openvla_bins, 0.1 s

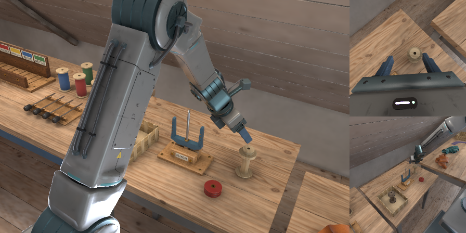R 197 43 958, 52 55 65, 39 52 -76, 74. Camera 720, 4 -83 -55

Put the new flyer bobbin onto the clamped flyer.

134 135 130 128 130 130 170
